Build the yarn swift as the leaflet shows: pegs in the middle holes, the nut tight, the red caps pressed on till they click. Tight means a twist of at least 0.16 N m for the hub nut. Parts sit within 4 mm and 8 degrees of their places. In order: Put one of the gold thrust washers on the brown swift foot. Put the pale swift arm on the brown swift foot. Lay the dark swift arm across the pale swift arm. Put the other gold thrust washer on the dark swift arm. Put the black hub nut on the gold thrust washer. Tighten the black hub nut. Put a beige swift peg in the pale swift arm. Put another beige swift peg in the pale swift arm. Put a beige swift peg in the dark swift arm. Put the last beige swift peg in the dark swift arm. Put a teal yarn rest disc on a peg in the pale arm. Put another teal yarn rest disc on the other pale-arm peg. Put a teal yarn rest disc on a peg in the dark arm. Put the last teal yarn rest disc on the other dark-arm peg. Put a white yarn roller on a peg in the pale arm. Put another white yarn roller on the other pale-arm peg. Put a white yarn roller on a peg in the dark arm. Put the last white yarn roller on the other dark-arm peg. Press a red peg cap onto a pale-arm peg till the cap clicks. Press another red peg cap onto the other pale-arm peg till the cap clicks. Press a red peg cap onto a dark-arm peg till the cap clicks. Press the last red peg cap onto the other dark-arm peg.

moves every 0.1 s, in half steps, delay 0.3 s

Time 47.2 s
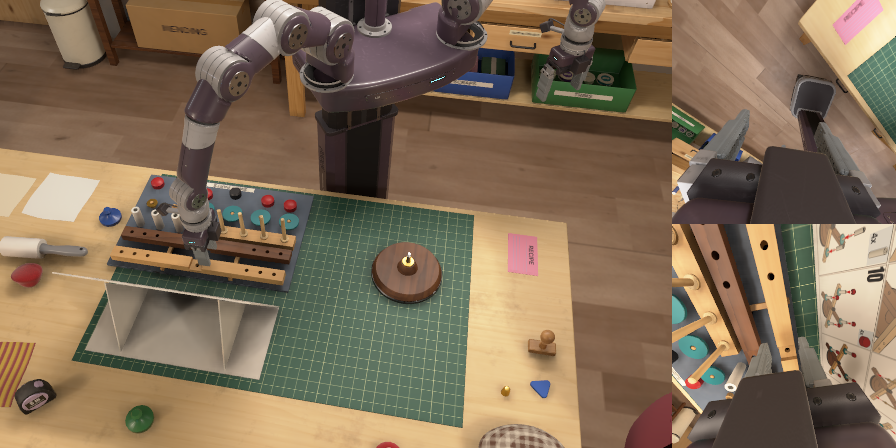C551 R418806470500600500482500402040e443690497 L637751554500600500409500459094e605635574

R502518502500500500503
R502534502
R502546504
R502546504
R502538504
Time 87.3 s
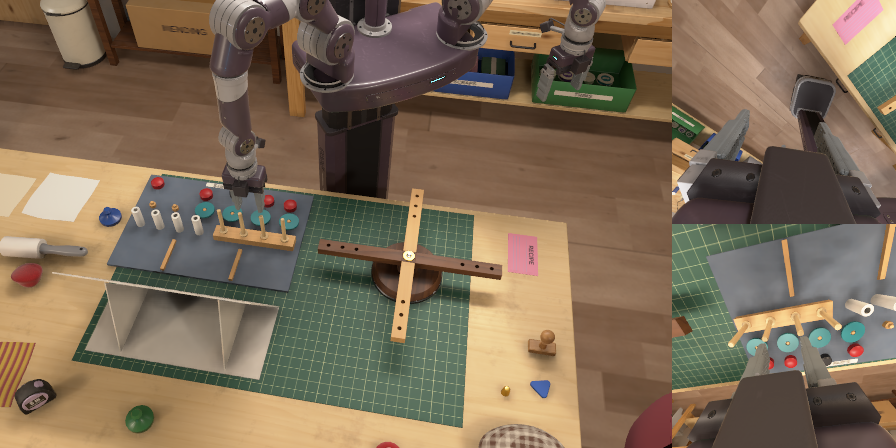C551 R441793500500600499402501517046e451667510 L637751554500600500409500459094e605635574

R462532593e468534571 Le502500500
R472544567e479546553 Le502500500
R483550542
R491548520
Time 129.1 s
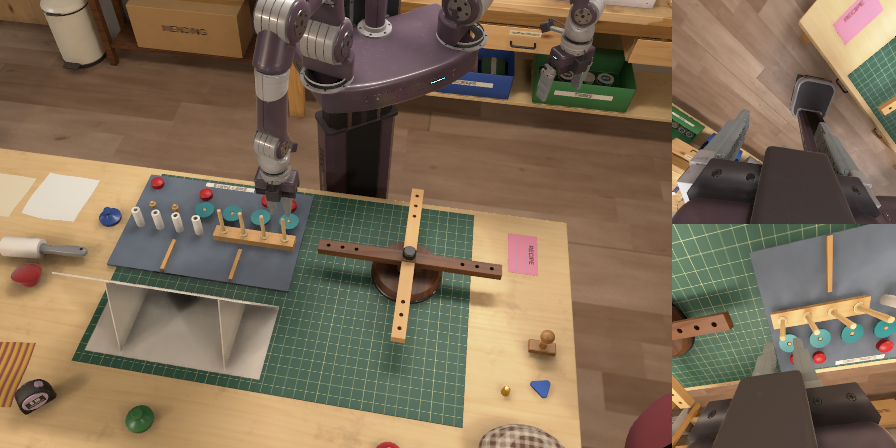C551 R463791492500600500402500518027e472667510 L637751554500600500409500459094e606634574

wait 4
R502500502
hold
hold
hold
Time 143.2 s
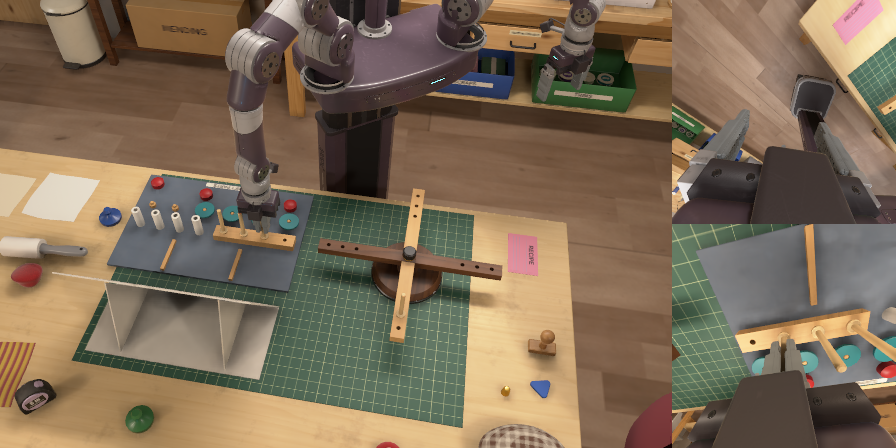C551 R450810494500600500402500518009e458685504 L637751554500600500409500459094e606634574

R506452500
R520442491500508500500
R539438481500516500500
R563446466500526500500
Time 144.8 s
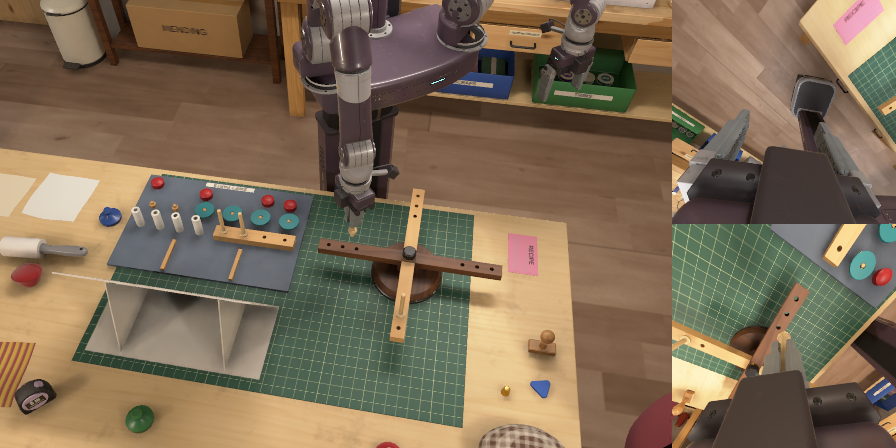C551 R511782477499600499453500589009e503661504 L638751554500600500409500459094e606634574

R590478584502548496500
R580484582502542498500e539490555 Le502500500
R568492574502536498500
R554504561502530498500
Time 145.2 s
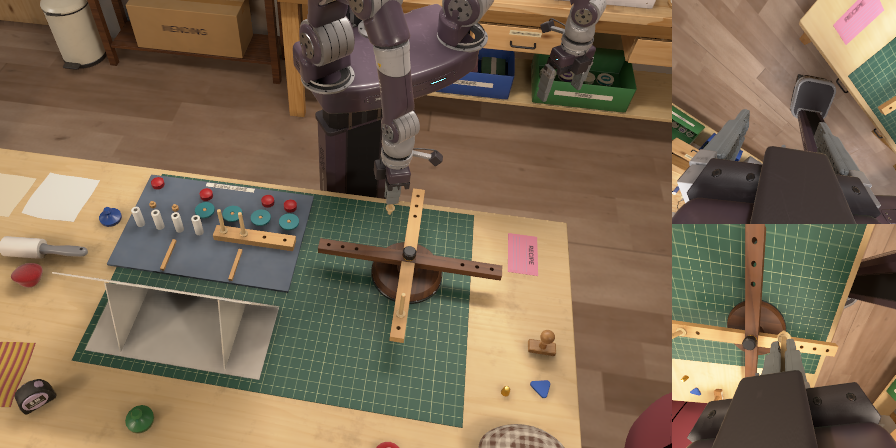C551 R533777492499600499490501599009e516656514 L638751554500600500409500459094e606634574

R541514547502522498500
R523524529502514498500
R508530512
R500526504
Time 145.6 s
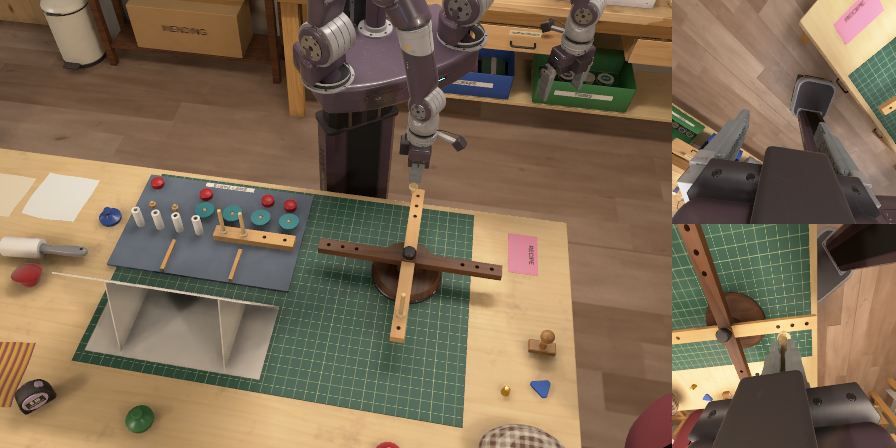C551 R547776506499600499514501599009e524655524 L638751555500600500409500459094e606634574

R498516502
hold
R498500502
hold
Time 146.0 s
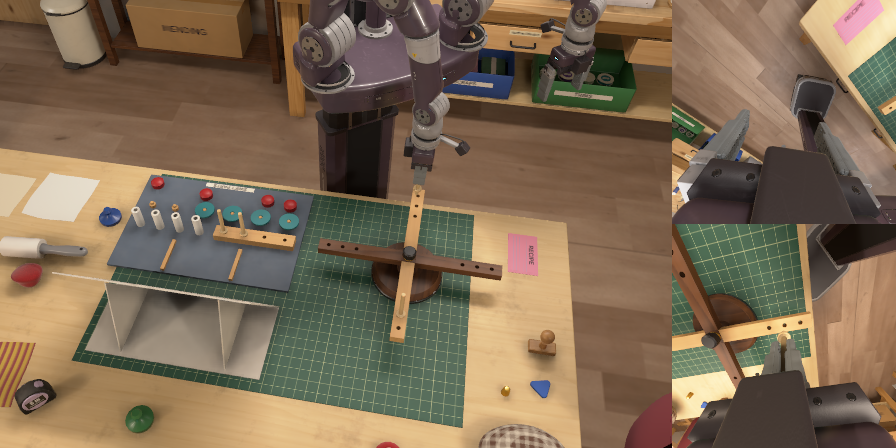C551 R550782509500600500519500598009e529660524 L638751554500600500409500459094e606634574

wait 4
R496500500
hold
R496498502
hold
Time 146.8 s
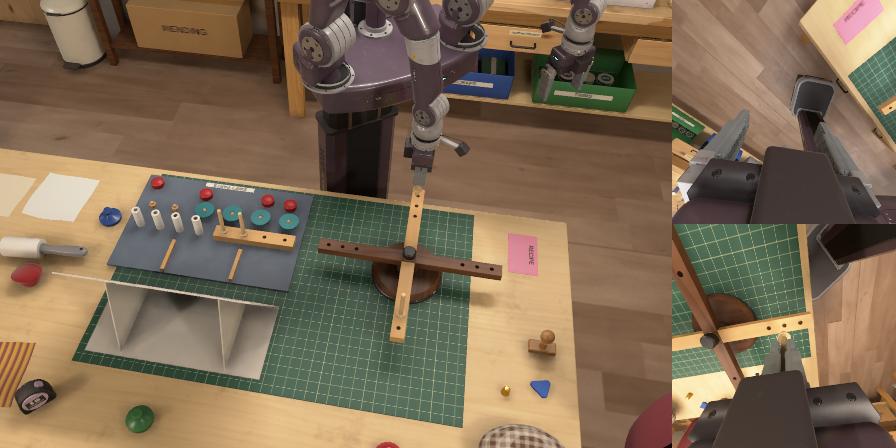C551 R550782509500600500519500598009e529660524 L638751555500600500409500459094e606634574

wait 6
R498506500
R500516500
R504528502
R504536502
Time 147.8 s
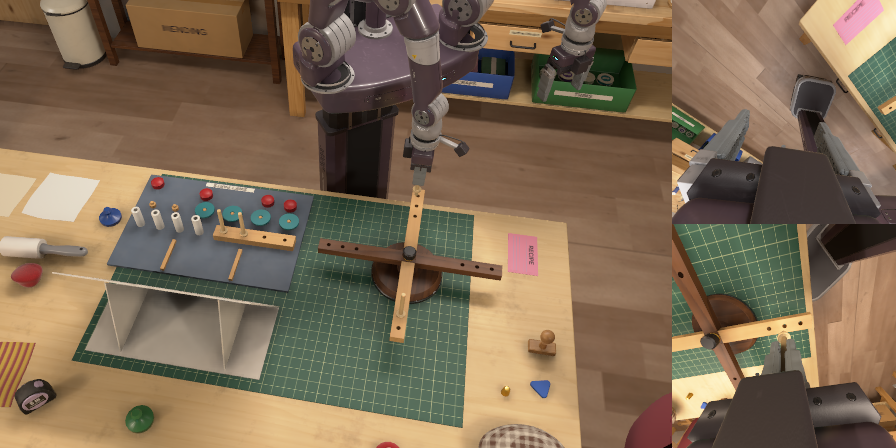C551 R549782509500600500519500598009e529660524 L638751555500600500409500459094e606634574

R504536500
R502530500
R498524502
R494520504
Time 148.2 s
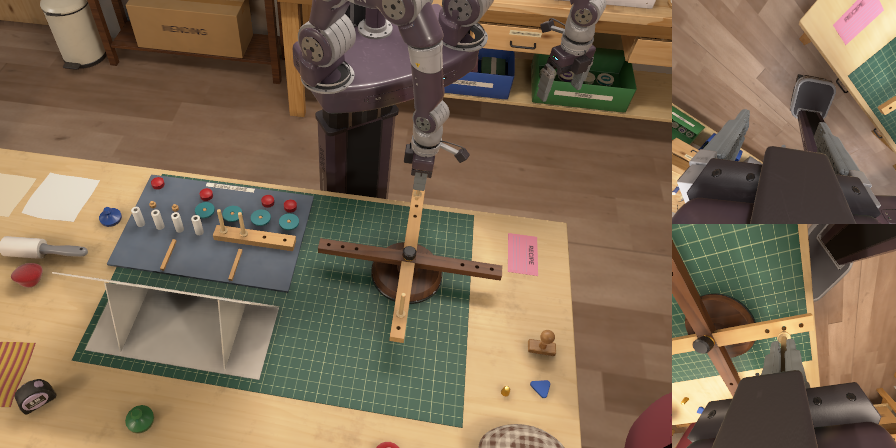C551 R550788509499600500519500598009e532665522 L638751555500600500409500459094e606634574

R494518502
R496518502
R498514500
R498510500
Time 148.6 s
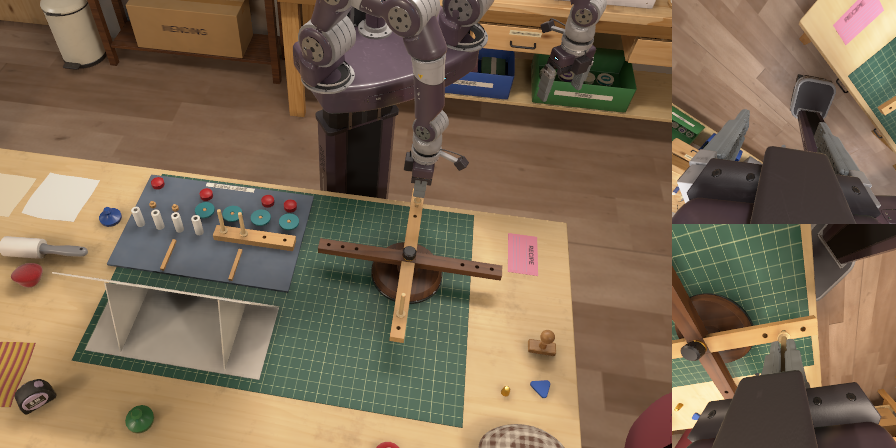C551 R551794509500600500519500598009e535670520 L638751554500600500409500459094e606634574

hold
R498500502
hold
hold
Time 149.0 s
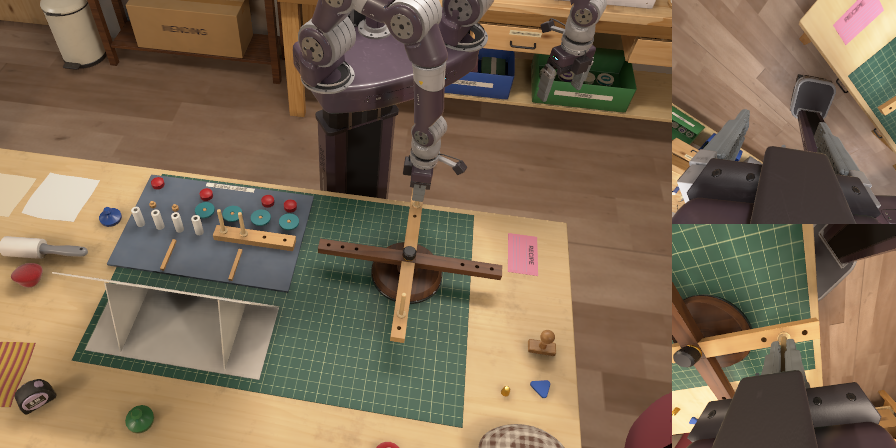C551 R551798509500600500519500598009e536673519 L638751555500600500409500459094e606634574

R498498500500502500519
hold
hold
hold
hold
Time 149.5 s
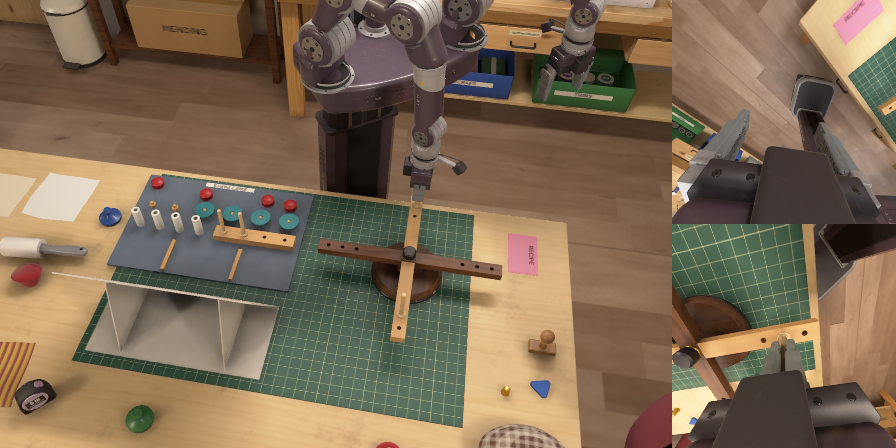C551 R551798509500600500519500598011e536673519 L638751555500600500409500459094e606634574

R498490502
R498480502
R498462502
R496446500500498500500
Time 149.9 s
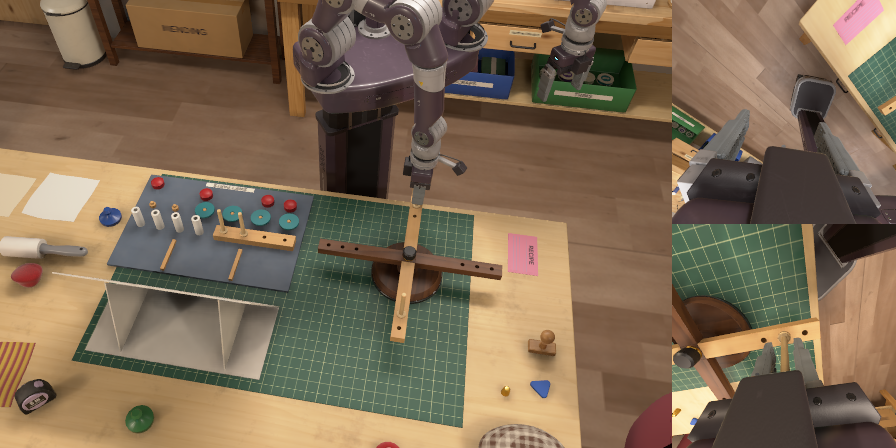C551 R551798509500600500520500598028e536673519 L638751555500600500409500459094e606634574

R486434492500494500500
R473432479500490500500
R453444459500482500500
R434462438502472502500
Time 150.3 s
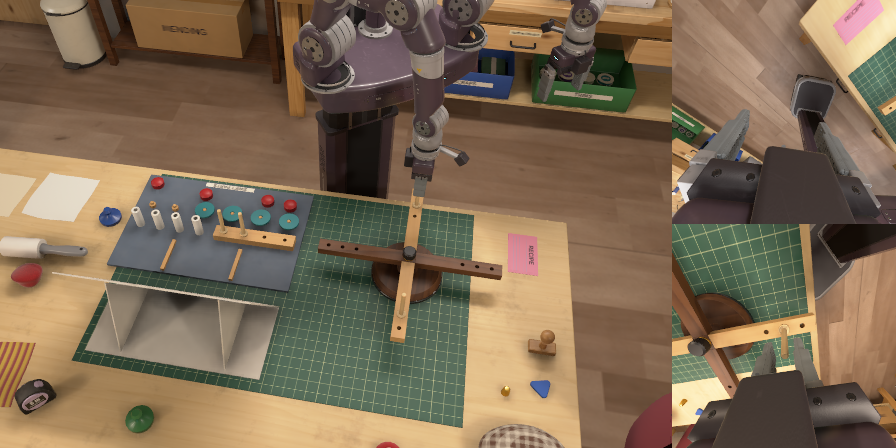C551 R550788508500600500518500598028e533667522 L638751555500600500409500459094e606634574

R418482422502464502500
R406496414500460502500
R398502415500458500500
R392504425500456500500
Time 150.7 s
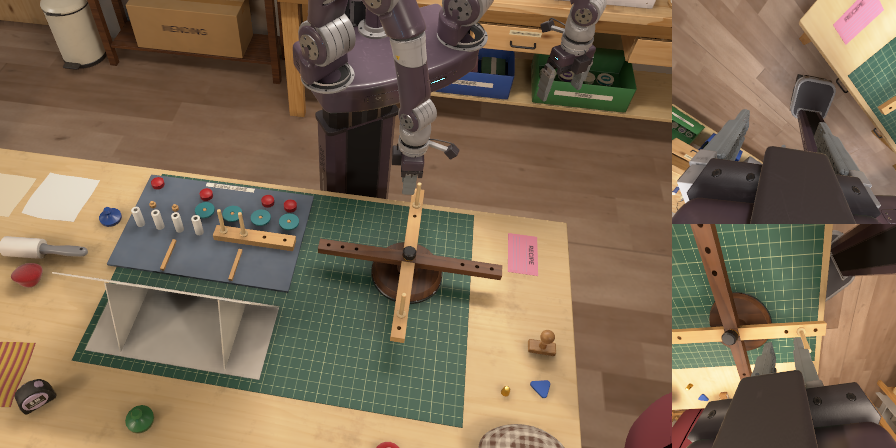C551 R540778498501600500502500600028e523657520 L638751555500600500409500459094e606634574

R384506437498452502500
R377506447496450502500
R373506463498448502500
R371506479498448502500
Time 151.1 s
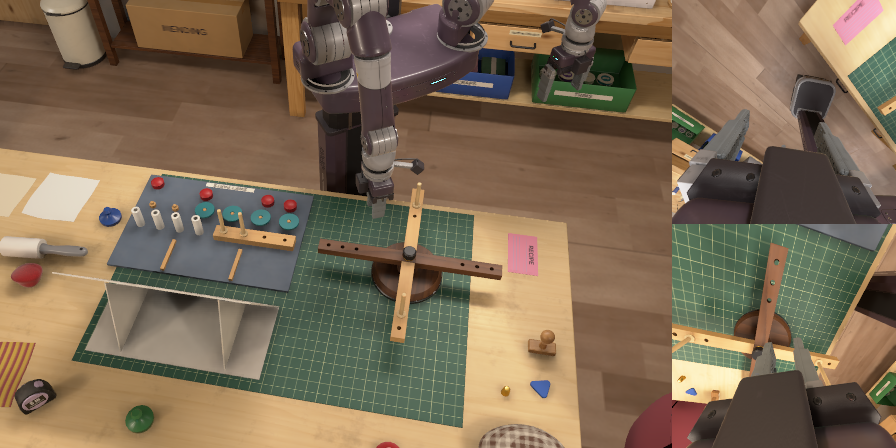C551 R518778480501600501471499596028e509658509 L638751554500600500409500459094e606634574

R370506497498448502500e426510502 Le502500500
R368506513500448504500
R371504529500452504500
R373504543498454502500
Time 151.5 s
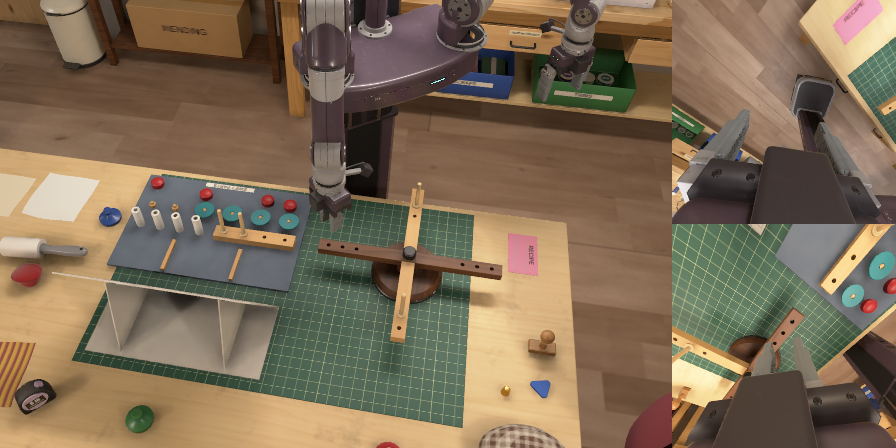C551 R491780473502600500437501578028e493660503 L637751554500600500409500459094e606634574

R379504555498454502500
R384506563500456502500
R396510563502462504500
R408514558502468504500
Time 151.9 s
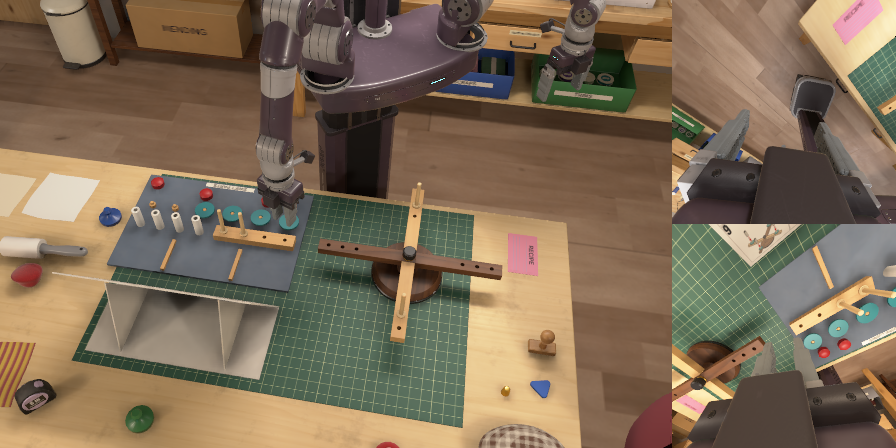C551 R464781479502600499414502551028e476661506 L637751554500600500409500459094e606634574

R427520548500472502500
R445526537500478502500
R467532523502488502500
R484532512
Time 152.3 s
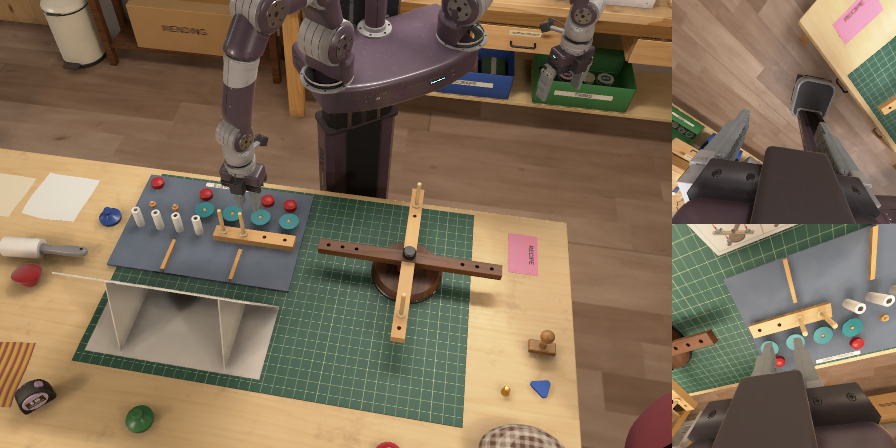C551 R442784492501600499403501526028e462663513 L637751555500600500409500459094e606634574

R496526504500498502500
R500516502
R502506502500500502500
R500500502
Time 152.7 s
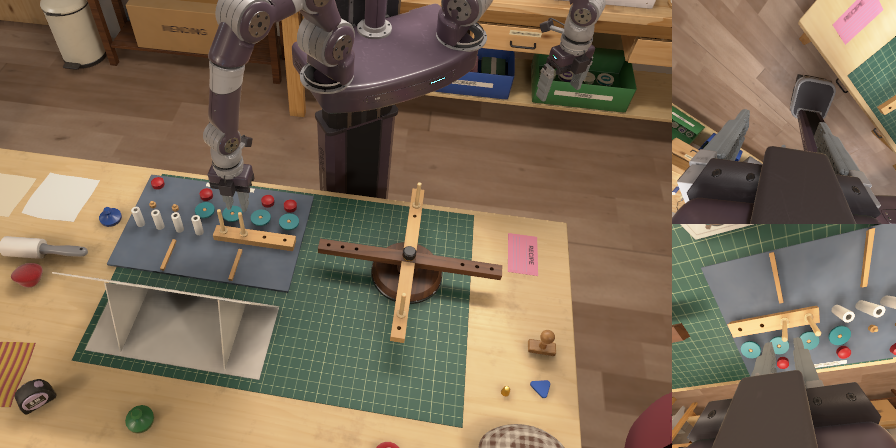C551 R436790496501600500402501518028e455668514 L637751555500600500409500459094e606634574

hold
hold
hold
hold
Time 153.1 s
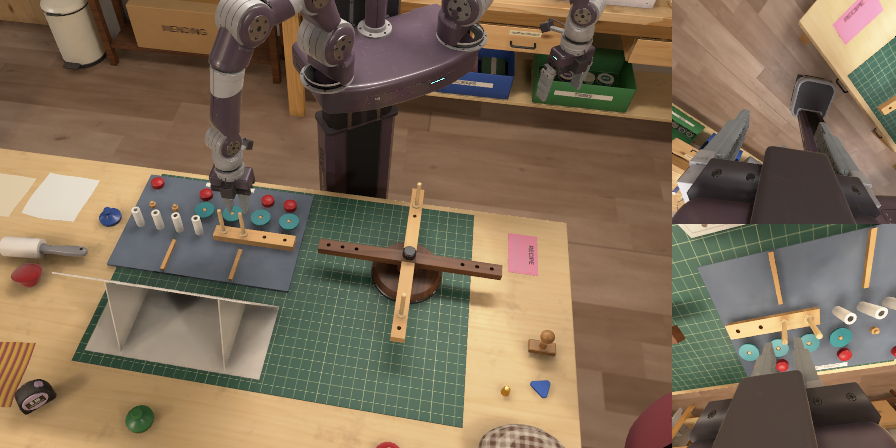C551 R436792496500600500402500518028e454670513 L637751554500600500409500459094e606634574

R502498502
R504498502
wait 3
R500506502
R500516504
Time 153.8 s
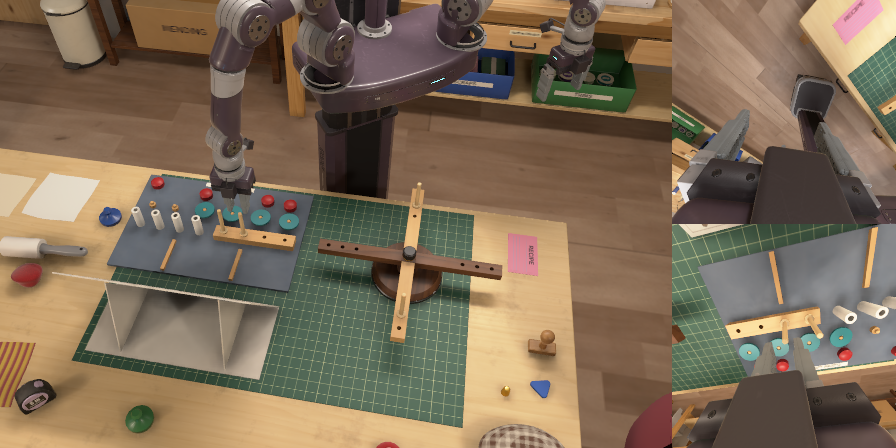C551 R436792496500600500402500518028e454670513 L637751555500600500409500459094e606634574

R500532504
R500546502
R500552502
R500550502
R502542502
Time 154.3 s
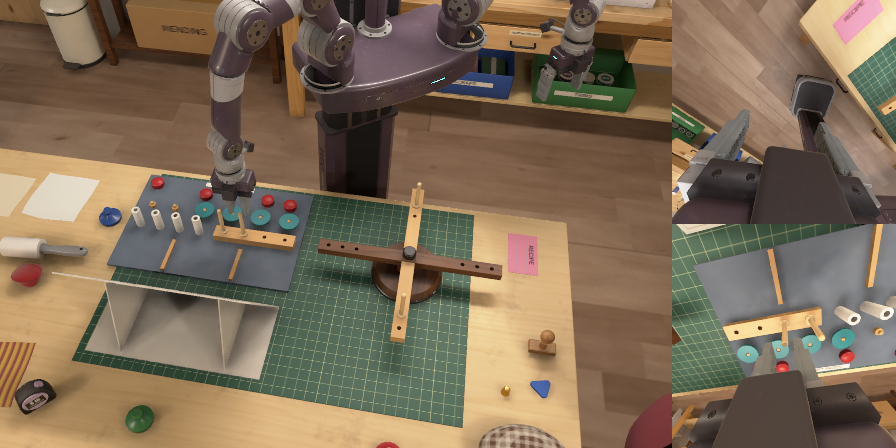C551 R436796496500600500402500518028e453673512 L637751555500600500409500459094e606634574

R500532502
R500522502
R502512502500500500472
R502504500
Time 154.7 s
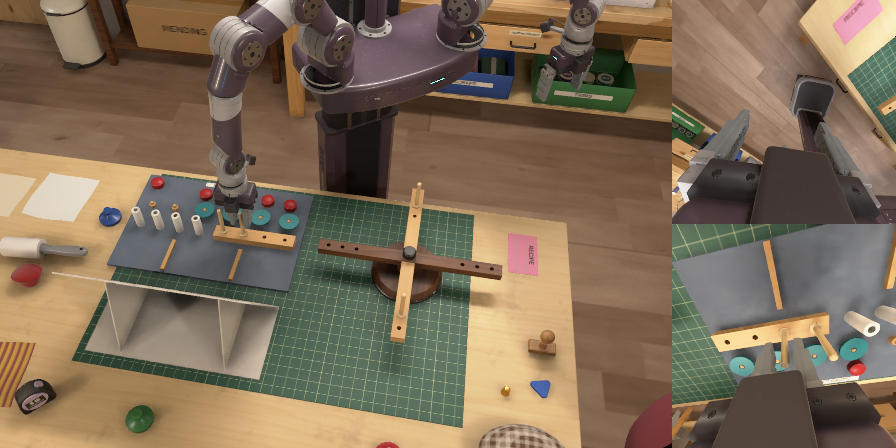C551 R436807496500600500402500518028e450682509 L637751554500600500409500459094e606634574

R500500500
hold
hold
R500492500
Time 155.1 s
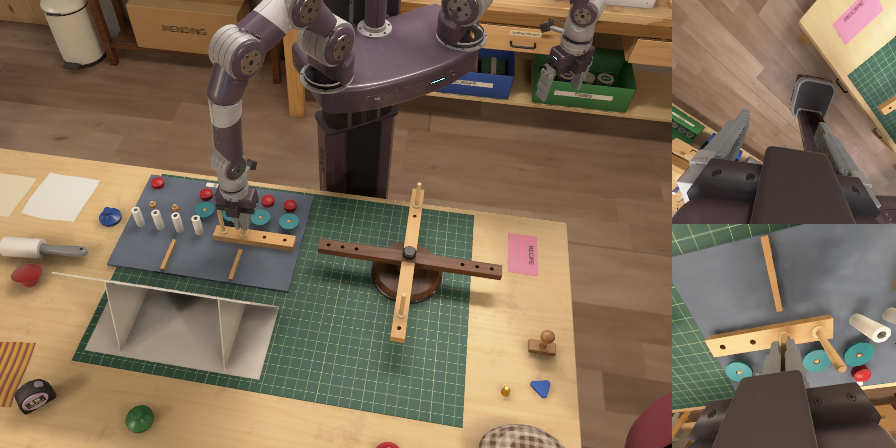C551 R436810496500600500402500518009e449686508 L637751555500600500409500459094e606634574

R500482500
R502468500
R506456498
R522454487
R543458473500500500500
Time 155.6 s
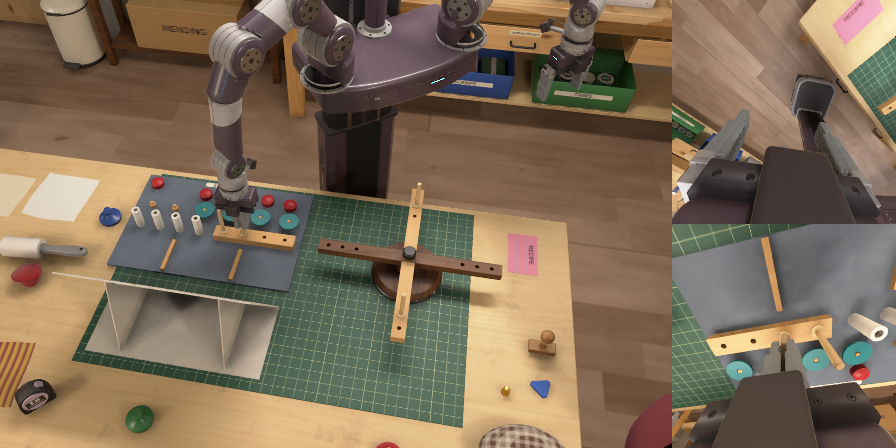C551 R436809496500600500402500518009e449684509 L637751554500600500409500459094e606634574

R563464458
R581470444
R594474436
R600476433
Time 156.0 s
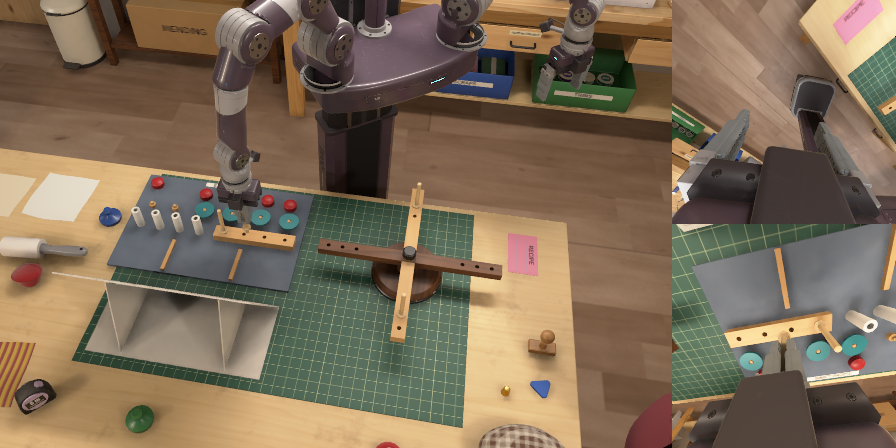C551 R441799493499600500402499518009e455676508 L637751555500600500409500459094e606634574

R604478435
R610480437500500498500
R612480443
R613478447
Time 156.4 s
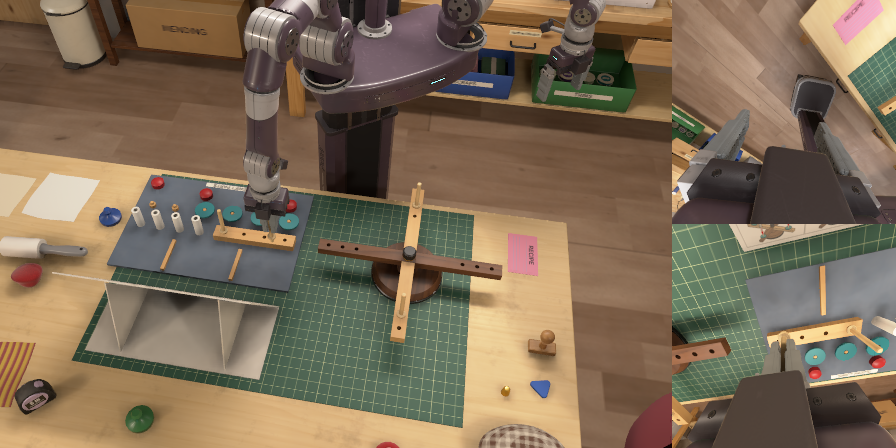C551 R460794479499600500402499518009e470671501 L637751554500600500409500459094e606634574

R615478453
R615478459
R619478465
R621478471
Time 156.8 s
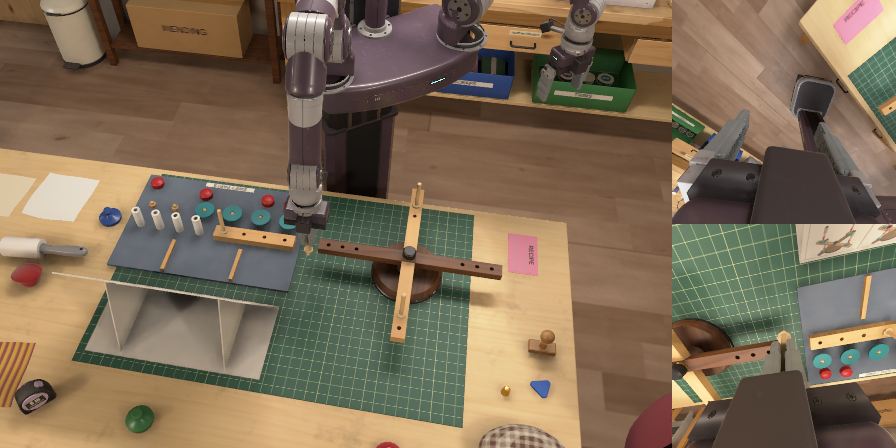C551 R484789466499600500402499518009e487669496 L637751554500600500409500459094e606634574

R621478477
R622478483500500498500
R624480489
R624480493
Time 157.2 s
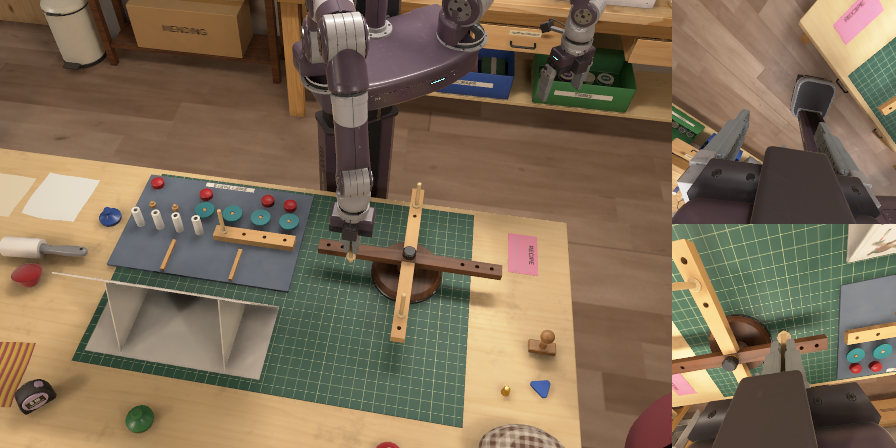C551 R509785458499600500402499518009e503668495 L637751554500600500409500459094e606634574

R624480499
R626478507
R624480513
R622482515
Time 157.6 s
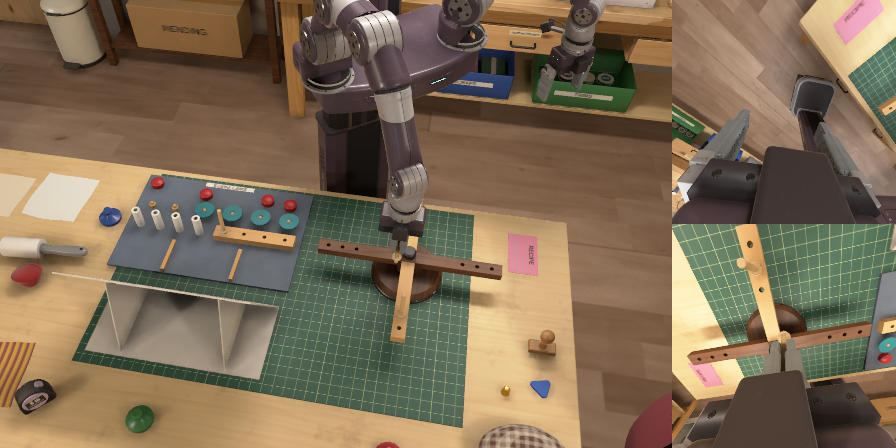C551 R536780455499600500402499518009e518670496 L638751554500600500409500459094e606634574

R612488515
R600494515498502498500
R580504512
R560514510500500498500
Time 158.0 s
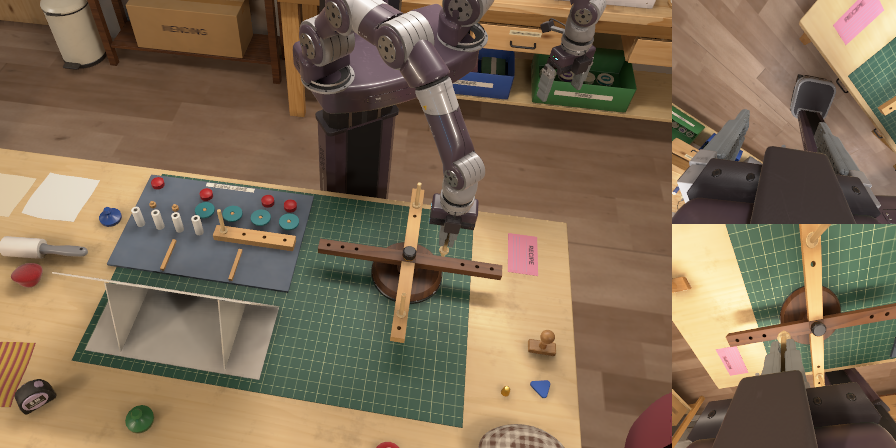C551 R563776458499600500402499518009e532673499 L638751555500600500409500459094e606634574

R534524507
R514528502
R502522500
R498514502
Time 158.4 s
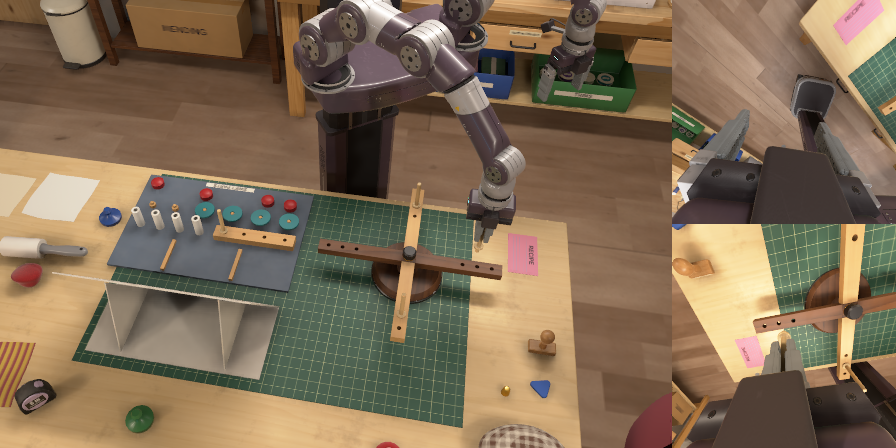C551 R581777460499600500402499519009e542680501 L638751555500600500409500459094e606634574

R498506502
hold
hold
hold
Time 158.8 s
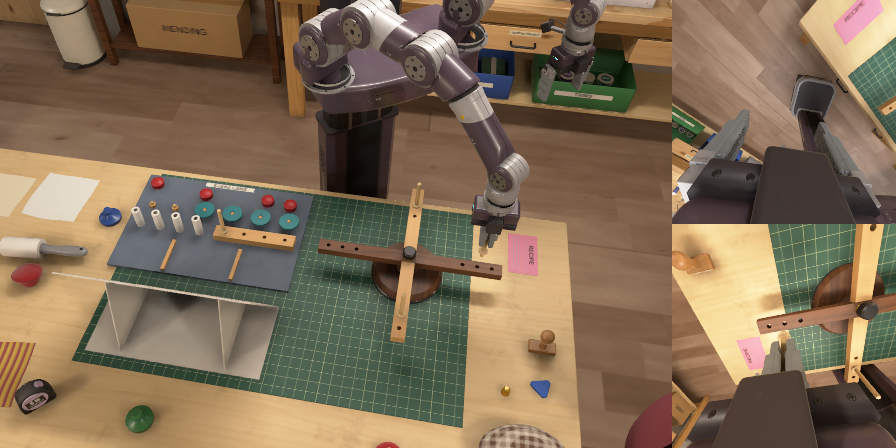C551 R583782460500600500402500519009e544684500 L638751554500600500409500459094e606634574

hold
R496498502
R494498502
hold
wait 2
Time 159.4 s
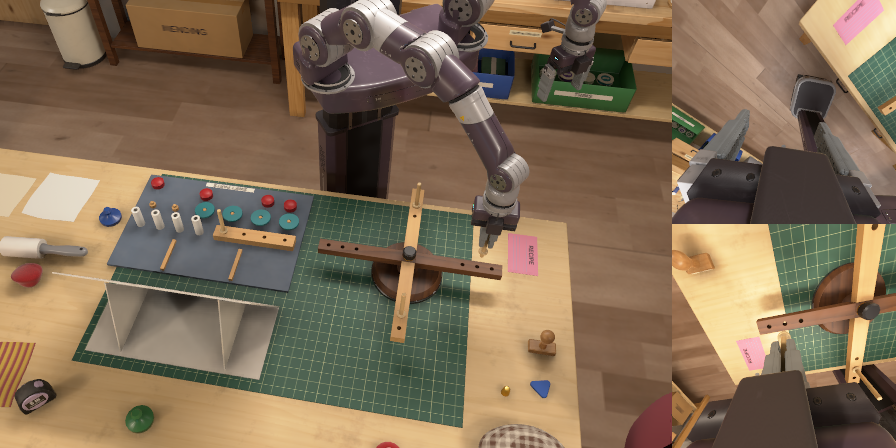C551 R583782460500600500402500519009e544684500 L638751555500600500409500459094e606634574

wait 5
R496506502
R496514502
R496528502
R496536502
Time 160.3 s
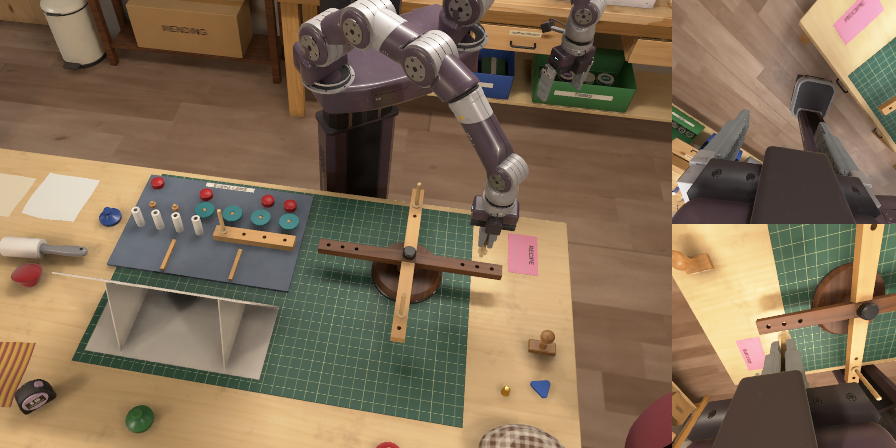C551 R583782460500600500402500519009e543684500 L638751555500600500409500459094e606634574

R496536502
R498530500
R496524500
R496518500
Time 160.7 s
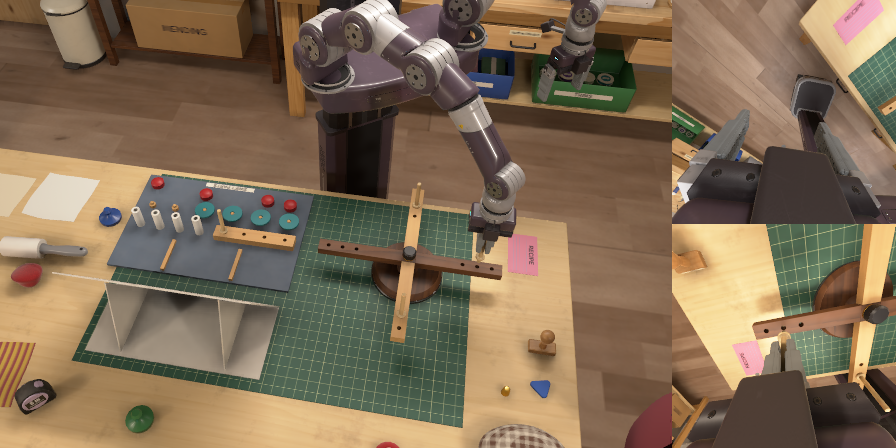C551 R583789461500600500402500519009e544688500 L638751555500600500409500459094e606634574

R496516500
R496518502
R498516502
R498510500
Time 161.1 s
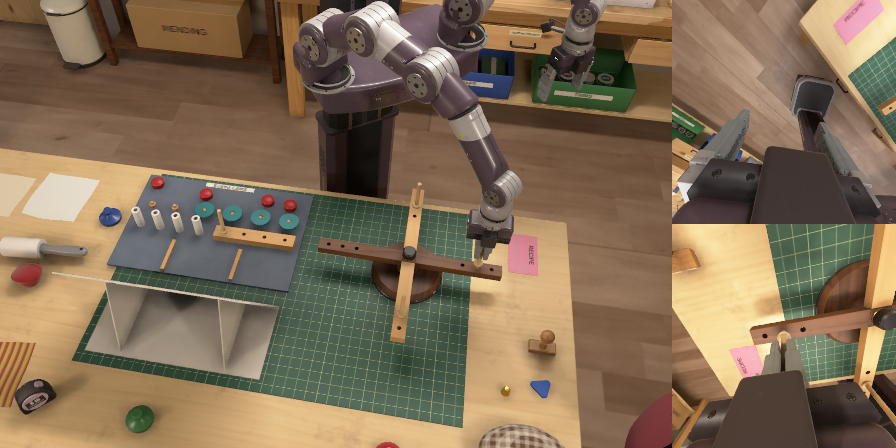C551 R583794460500600500402500519009e545693499 L638751555500600500409500459094e606634574

hold
hold
hold
hold
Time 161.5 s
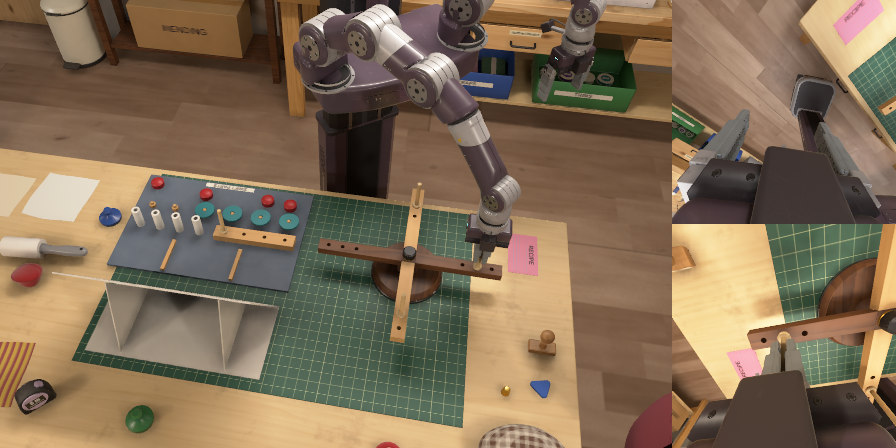C551 R583797460500600500402500519009e545696498 L638751555500600500409500459094e606634574

R498498502500500500519
hold
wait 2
R496494502
R496486502
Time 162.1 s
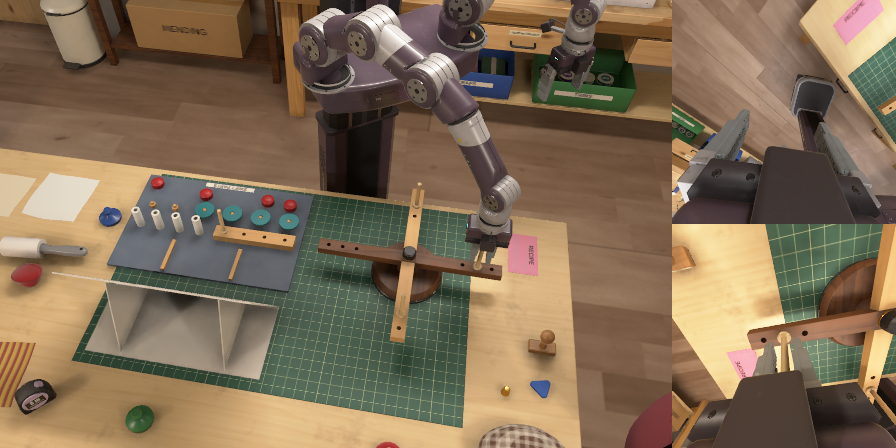C551 R583797460500600500402500519028e545696498 L638751555500600500409500459094e606634574

R496472500
R498454500
R492438500
R478430499
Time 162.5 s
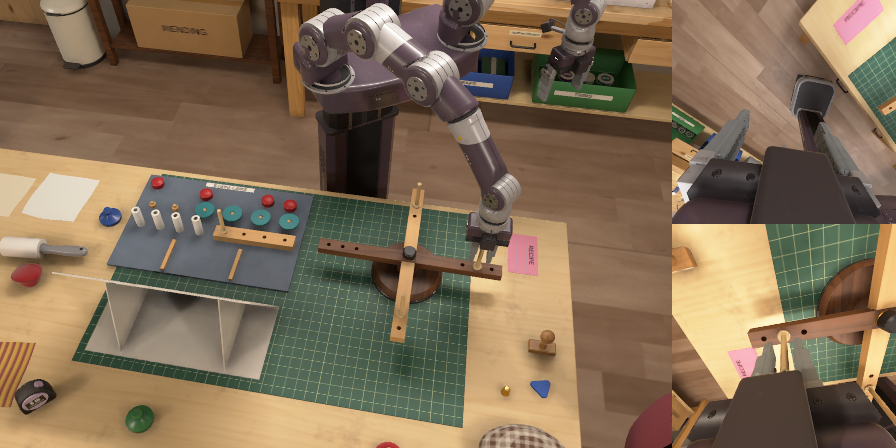C551 R583796460500600500402500519028e545695499 L638751555500600500409500459094e606634574

R452434497
R424446494
R396464491
R380482487
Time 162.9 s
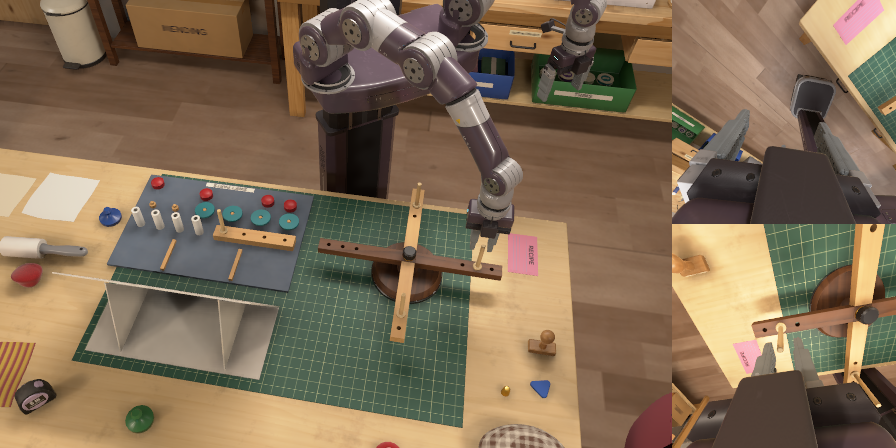C551 R580783460501600500402501519028e543685500 L638751555500600500409500459094e606634574

R372494489
R368500491
R370504495e430484494 Le500500498
R370504499
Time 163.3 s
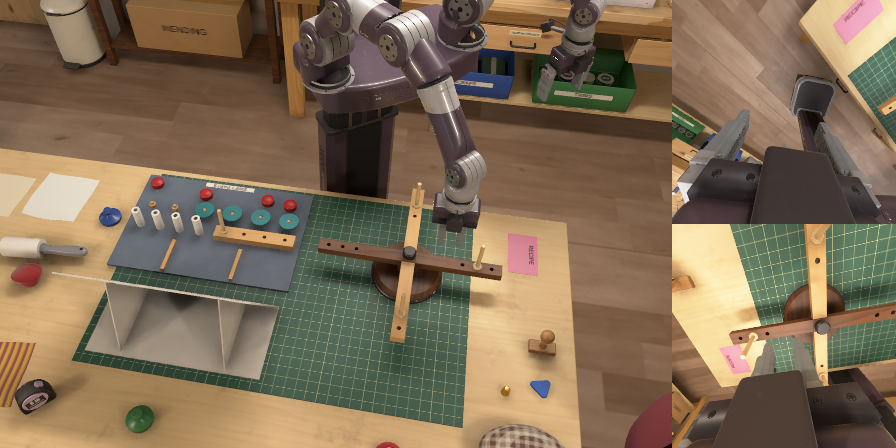C551 R558776457501600500402501519028e531672499 L638751555500600500409500459094e606634574

R370504505
R368504513
R370504517500498502500
R371504521
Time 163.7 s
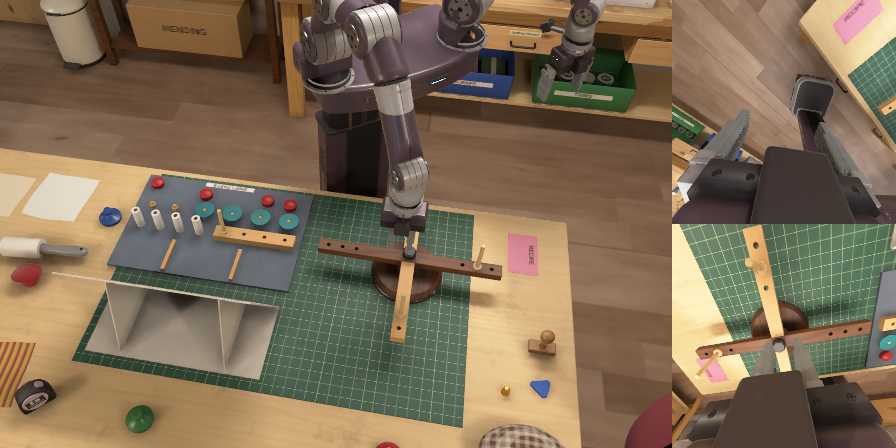C551 R527777456501600500402501519028e512666498 L637751555500600500409500459094e606634574

R371504527500500502497
R373504531500500502497
R377506539
R377506543
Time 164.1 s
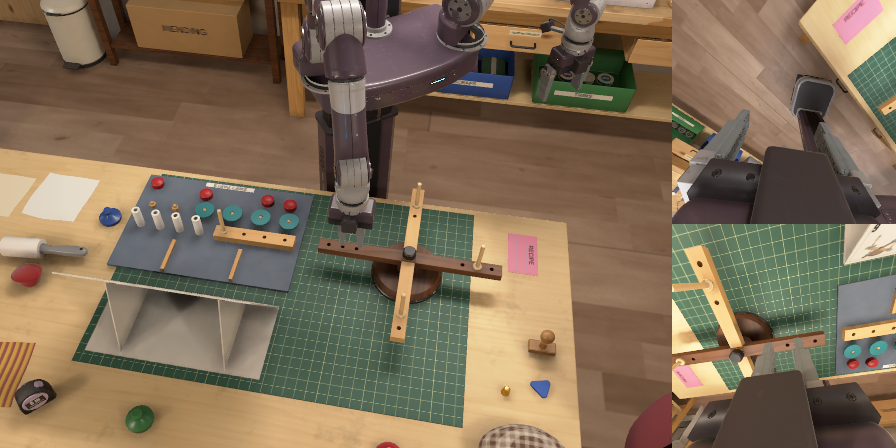C551 R503778459501600499402501518028e500664498 L637751554500600500409500459094e606634574

R379504549
R383504553502500502500
R384504557
R386504563
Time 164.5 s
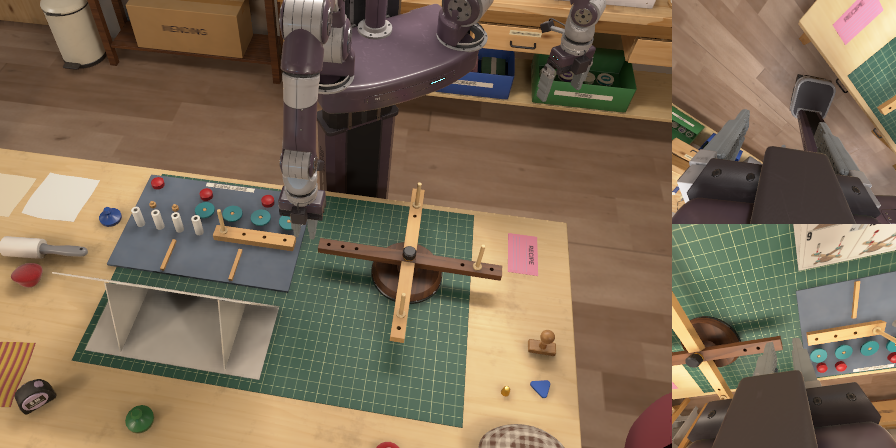C551 R476780467501600499402501518025e485662501 L637751554500600500409500459094e606634574

R386506567
R390506569
R398508569
R406512566
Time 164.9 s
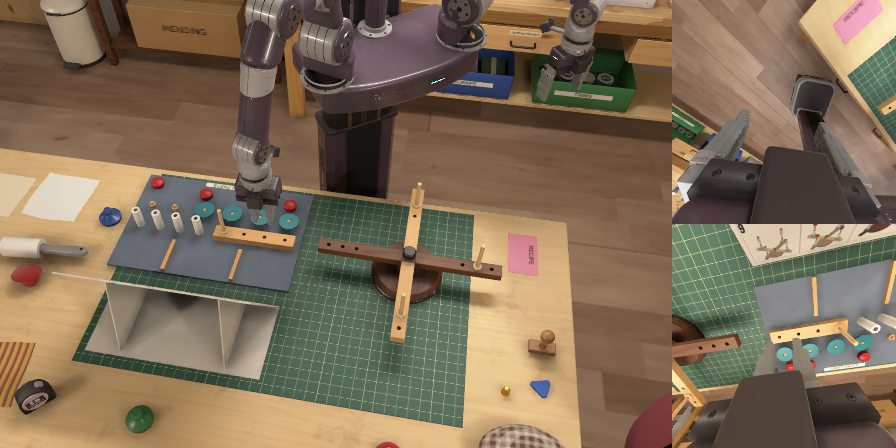C551 R451781479501600500402501518025e469662507 L637751554500600500409500459094e606634574

R421518554
R437524542
R457528529
R478532517
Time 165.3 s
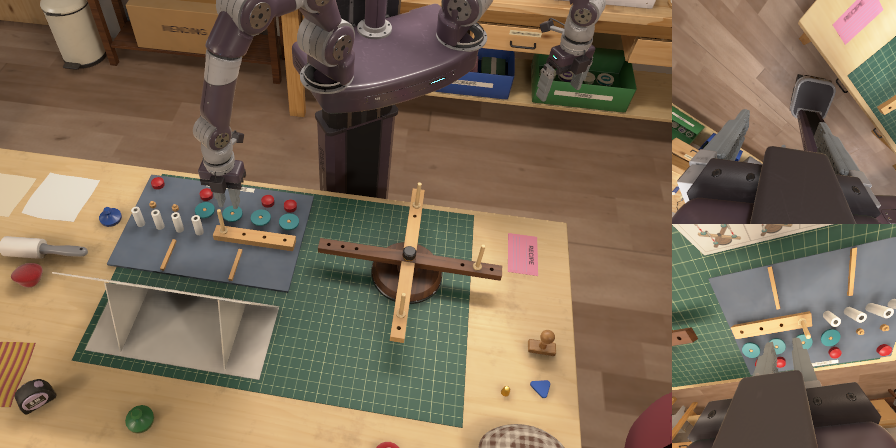C551 R430783493501600499402501518025e455664514 L637751555500600500409500459094e606634574

R492528508
R498520504
R502510502
hold
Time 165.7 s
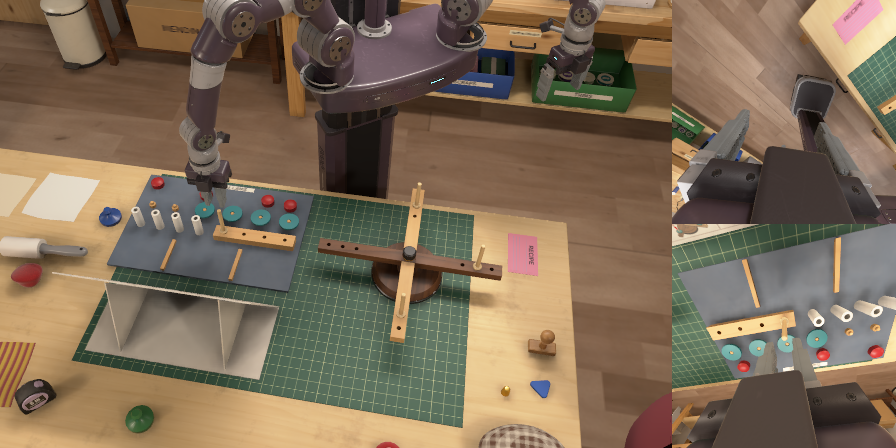C551 R422790498500600500402500518025e448669517 L637751555500600500409500459094e606634574

hold
hold
hold
hold
